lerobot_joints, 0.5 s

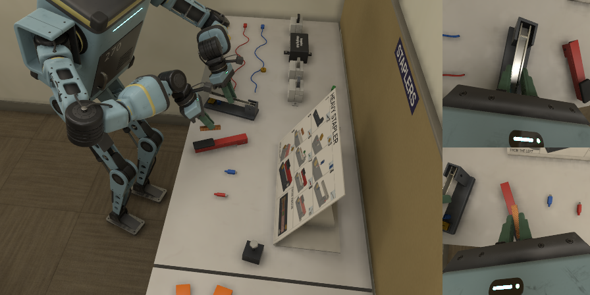R joints 107 41 -95 120 -129 66 50, 519 -109 114, 51 23 -83, 56 -82 12, 12. L joints 71 30 -61 117 -147 95 72, 498 110 57, 45 -6 -89, 7 -99 11, 19. Torso joints 426. Base. Camera 1010 -1040 1087, -30 63 -72, 90 44 0
{"right_j1.pos": 107.1, "right_j2.pos": 41.4, "right_j3.pos": -94.6, "right_j4.pos": 119.5, "right_j5.pos": -129.4, "right_j6.pos": 66.5, "right_j7.pos": 50.3, "right_grip.pos": 11, "left_j1.pos": 70.9, "left_j2.pos": 30.1, "left_j3.pos": -61.1, "left_j4.pos": 116.7, "left_j5.pos": -147.0, "left_j6.pos": 94.8, "left_j7.pos": 72.2, "left_grip.pos": 18, "t1.pos": 425.9, "forward.pos": 0.0, "left.pos": 0.0, "turn_left.pos": 0.0}

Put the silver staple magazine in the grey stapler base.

{"right_j1.pos": 107.0, "right_j2.pos": 41.4, "right_j3.pos": -94.6, "right_j4.pos": 119.5, "right_j5.pos": -129.4, "right_j6.pos": 66.4, "right_j7.pos": 50.3, "right_grip.pos": 7, "left_j1.pos": 74.7, "left_j2.pos": 28.5, "left_j3.pos": -66.5, "left_j4.pos": 115.1, "left_j5.pos": -148.3, "left_j6.pos": 97.7, "left_j7.pos": 74.2, "left_grip.pos": 9, "t1.pos": 426.0, "forward.pos": 0.1, "left.pos": -0.1, "turn_left.pos": 0.0}
